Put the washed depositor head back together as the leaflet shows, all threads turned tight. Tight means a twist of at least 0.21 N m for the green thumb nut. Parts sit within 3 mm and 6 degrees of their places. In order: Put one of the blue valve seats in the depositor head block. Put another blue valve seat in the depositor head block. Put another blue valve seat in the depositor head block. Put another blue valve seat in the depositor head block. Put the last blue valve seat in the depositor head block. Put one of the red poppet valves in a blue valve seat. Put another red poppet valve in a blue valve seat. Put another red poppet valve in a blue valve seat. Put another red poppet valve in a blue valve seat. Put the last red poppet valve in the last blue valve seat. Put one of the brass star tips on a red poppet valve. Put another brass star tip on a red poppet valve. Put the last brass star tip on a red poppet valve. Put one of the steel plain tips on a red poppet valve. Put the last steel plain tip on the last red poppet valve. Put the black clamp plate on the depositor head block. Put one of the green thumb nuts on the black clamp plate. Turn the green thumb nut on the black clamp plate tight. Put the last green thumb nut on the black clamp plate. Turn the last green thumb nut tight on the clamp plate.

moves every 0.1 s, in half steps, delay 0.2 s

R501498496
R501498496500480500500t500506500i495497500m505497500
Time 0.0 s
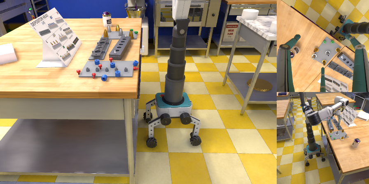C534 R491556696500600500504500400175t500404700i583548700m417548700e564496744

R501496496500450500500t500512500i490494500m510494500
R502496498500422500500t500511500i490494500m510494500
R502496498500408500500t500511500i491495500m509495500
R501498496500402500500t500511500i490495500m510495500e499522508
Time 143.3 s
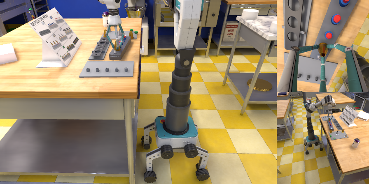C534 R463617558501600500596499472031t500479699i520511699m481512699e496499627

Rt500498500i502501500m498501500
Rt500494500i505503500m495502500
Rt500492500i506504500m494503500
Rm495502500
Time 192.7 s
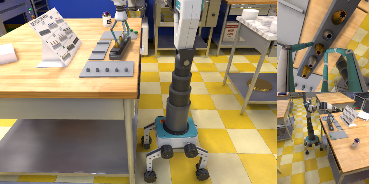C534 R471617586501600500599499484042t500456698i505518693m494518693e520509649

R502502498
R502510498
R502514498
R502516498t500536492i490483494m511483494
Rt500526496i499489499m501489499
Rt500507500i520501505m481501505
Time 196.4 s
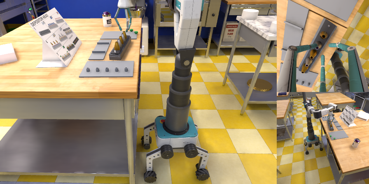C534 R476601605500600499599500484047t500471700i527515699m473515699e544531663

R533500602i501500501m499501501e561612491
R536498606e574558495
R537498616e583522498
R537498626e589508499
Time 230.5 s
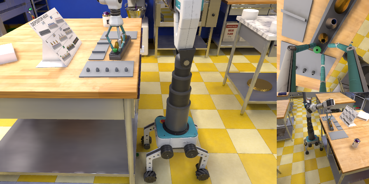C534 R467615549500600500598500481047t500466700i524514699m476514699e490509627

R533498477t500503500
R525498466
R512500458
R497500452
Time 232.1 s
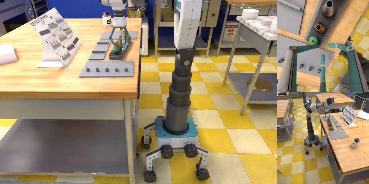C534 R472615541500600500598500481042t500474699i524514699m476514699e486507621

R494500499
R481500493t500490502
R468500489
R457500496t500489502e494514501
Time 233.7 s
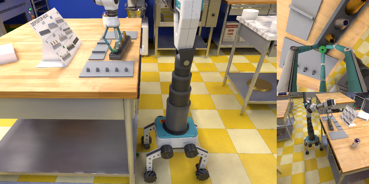C534 R461616546500600500599500488029t500477699i517509699m483510699e487510624

R502498498500638500500t500504501i501501500e505482493
R502498498500644500500t500504499i492496498m507494498
R504498497500636500500t500504498i491495497m509495497e504482489
R504498497500598500500t500500499i497499499m502500499
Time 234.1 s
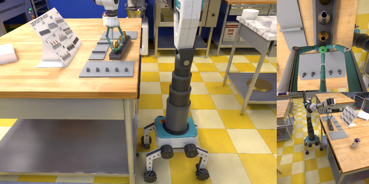C534 R461616546500600500573500432027t500481700i517510700m482510699e488507623

R502498498500546500500t500498500i501502500m498502500
R502496498500474500500t500497500i501503500m497502500
R502498498500416500500t500497500i501503500m497501500e498522510
R502498498502378500500t500497500i502503500m497501500
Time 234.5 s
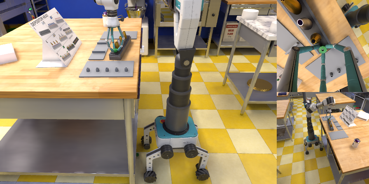C534 R461616546500600500532500405028t500480699i518508700m482512699e488504621

R502498500502362500500t500497500i505503500m497501500e497532519
R502498500500358500500t500497501
R502498498500366500500t500502501i496498500m502498501
R502498498500402500500t500504500i495497500m503497500e500520516
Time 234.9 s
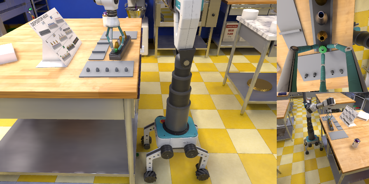C534 R461616546500600500581500442037t500475699i521512700m479513699e488507622

Rt500506500i495497500m504497500
Rt500505500i495497500m505497500
R502498498500502500500t500501500i495497500
R504498497500546500500t500502500i499499500m501500500
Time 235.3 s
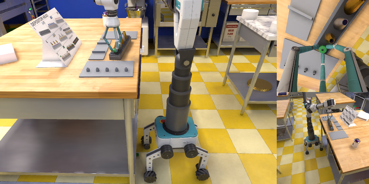C534 R461616546500600500599500489028t500479700i517509700m482510699e487510624

R504498497500590500500t500511497i489494496m511494496e504492499
R502498498500624500500t500519493i479489491m521487491
R504498497500640500500t500516494m519487492e505484495
R504496497500644500500i479491492m518486492
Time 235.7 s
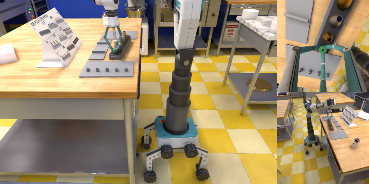C534 R461616546500600500593500464024t500482700i516507700m484511699e487509624

R504496497500636500500i479492492
R502496498500598500500
R502496498500556500500
hold
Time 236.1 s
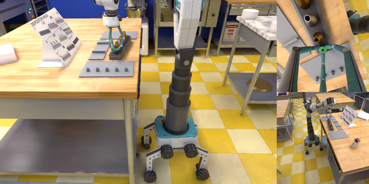C534 R461616546500600500543500410022t500482699i515507699m484510699e488505622

hold
Ri478493492m518485492
hold
hold
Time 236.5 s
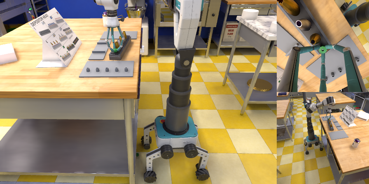C534 R461616546501600500528499404022t500483699i515507699m484510699e488503621

hold
hold
R500494498
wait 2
Rt500510497i483495494m514489494
R501496496502492502500t500503499i495498498m504497498e499510506
R501496496502456502500t500499500i501500500m499500500
R501496496500414502500t500499500i501501500m499500500
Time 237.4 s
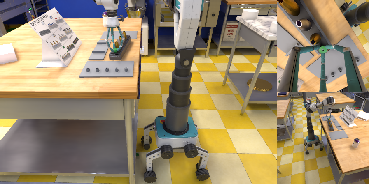C534 R461616546501600500528499404023t500482699i515508699m484510699e488503621

R502496498500380500500t500499500i501501500m499501500e499528518
R502498498500362500500t500498500i501500500m498502500
R502498500500356500500t500494500i506503500m495503500e497534521
R502498500500362500500t500502500i500500499m502498500
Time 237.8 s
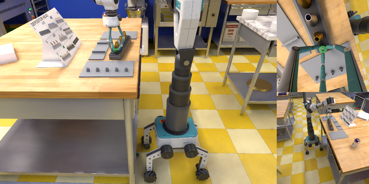C534 R461616546500600500560500420028t500480699i517510700m482511699e488506622

R502498498500398500500
R504498497500440500500i499500500
Rt500499500m501500500
R504498499500498502500t500506498i493496498m509496497
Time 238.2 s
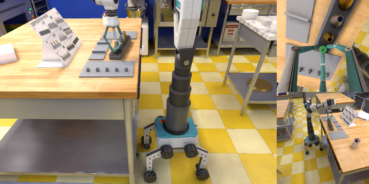C534 R461616546500600500598500480029t500480699i518511699m482510700e487510624

R502498500500542500500t500510497i487492496m513493495e505498503
R502498500502586500500e504492501
R502498500502622500500t500511497i488493496m514491495
R502498500502638500500t500513496i485492495m517489494e505482493
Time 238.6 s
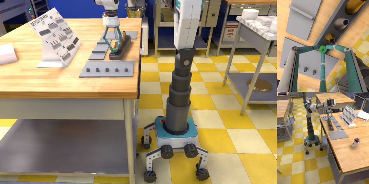C534 R461616546500600500599500486024t500481699i516509699m484510699e487510624

R504498499500644500500t500514495i482490493m519487492
R504498499500640500500t500512496i486492495m516489494e507480495
R504496499500604500500t500504499i495497498m505496498
R504496497500552500500t500499500i501500500m499500500
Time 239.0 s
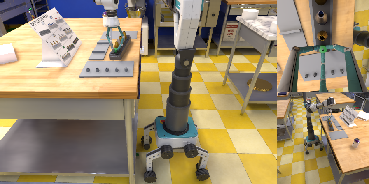C534 R461616546500600500568500426023t500482698i516509699m484510699e488507622

R504496497500480500500t500498500i501501500m499501500
R504498497500422500500t500498500i501501500m498501500e498520512
R502498498500382500500t500498500i502501500m498501500
R502498498500364500500t500497500i503502500m497501500e497532519
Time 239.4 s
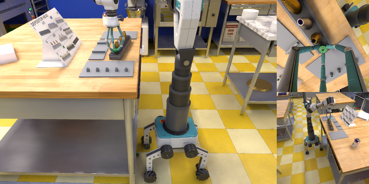C534 R461616546500600500534500406027t500480699i517510699m483511699e488504621

R502498498500356500500t500497500i503502500
R502498500500362502500t500501501i499499501m502498501e499530518
R502498498500398502500t500503501i497498501
R502498498500440500500m504497500
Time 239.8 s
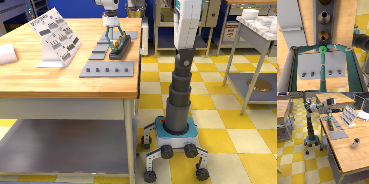C534 R461616546501600500585499448034t500477699i520512699m480513699e487508623

R502498498t500505500i495497500m505497500
R502498498500498500500t500505500i495497500m505497500
R502498498500542500500t500503499i495497498m505497498
R502498498500586502500t500511496i485491494m516491494e504492497
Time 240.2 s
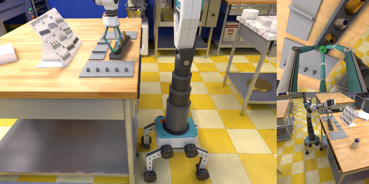C534 R461616546500600500599500490027t500480700i517510700m483510700e487510624

R502498498500622500500t500519492i475486488m525485488
R502498498500638500500t500522492i471485487m527481487
R502496500500644500500i471486487m524480487e507478491
R504496499502640500500t500520493i471487488m523479488
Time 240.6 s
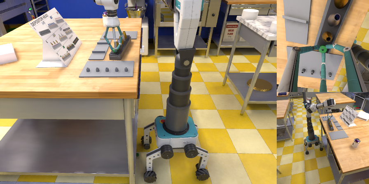C534 R461616546500600500590500457023t500482699i517508699m487511699e487509624

R504496499502604500500m522478488
Ri470488488m522477488
R504496499500526500500i469489487m521476488
R504496499
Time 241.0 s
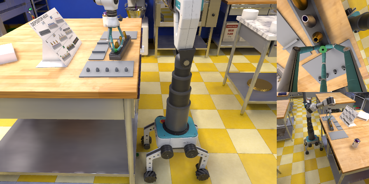C534 R461616546500600500539500408022t500483699i517507699m488512699e488504621

Ri468491487m520475488
Rm519474488
Rt500515495i476492492m515480492
Rt500505499i492498498m505493498
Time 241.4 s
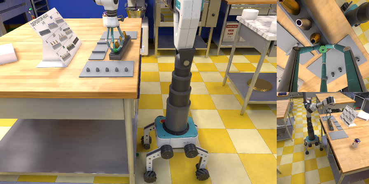C534 R461616546500600500528500404022t500483699i517507699m488512699e488504621

R504496499500492500500t500499500i501500500m500501500
R504496499500456500500t500499500i501501500m499501500e500516512
R504498499500414500500t500498500i501501500m499500500
R502498498500380500500t500498500i501501500m499500500e497530519
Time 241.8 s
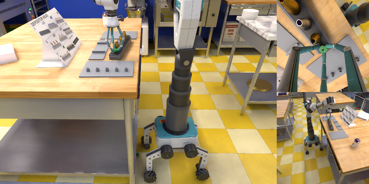C534 R461616546500600500530500405026t500481699i519507700m487514700e488504621

R502498498500362500500t500495500i504503500m494502500
R502498498500356502500i504504499m492501499e497534519
R502498498500362502500t500502501i495500500m501494500
R502498498500398502500i495499500m502495500
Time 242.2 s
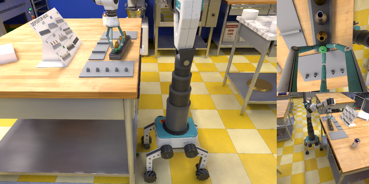C534 R461616546501600500580499440034t500477699i521510700m482515700e488507623

Rt500505500
R502496498500474500500t500506500i495498500m504497500
R504496497500498500500t500506500
R504498497500542500500t500502499i498499499m502499499e503500504
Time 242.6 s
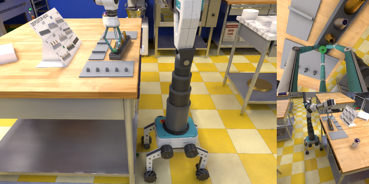C534 R461616546500600500599500489027t500481700i517510700m482510700e487510624

R504498497500586500500t500510496i489493495m512494495
R504498497500622500500t500518493i478488491m522488491e506486497
R502496498500638500500t500523491i471486487m526482488
R504496497500644500500i469489487m523479488e507480493
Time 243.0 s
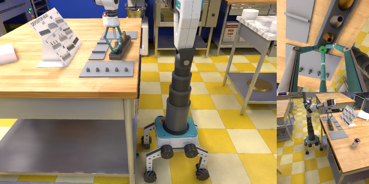C534 R461616546500600500594500466024t500482699i517507699m485511699e487510624

R504496499500640498500i467492487m517475489
R506496501500604498500i465496487m513472490
R508496501500562498500i464498487m511470490
Ri466501489m511467490
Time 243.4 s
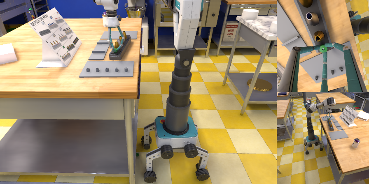C534 R460616546500600500546500411023t500483699i520502699m493516698e488506622

Ri469504490m513464488
Rt501522492i470506490m513463488
Rt501522492i470507490
Rt501516494i479500493m514475491
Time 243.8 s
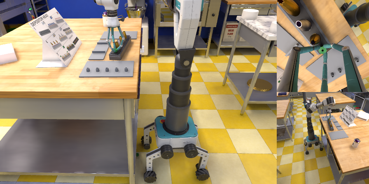C534 R462616547501600500529499404021t500484698i514500698m491517698e488504622

Rt500505498i492501498m504492498
R497492496t500499500i501500500m499500500
R499476496t500499500m498500500
R499456496t500499500i500501500m497500500
R502440498t500498500i500501500e523484517
R502430498t500494500i505505500m494501500e525482517
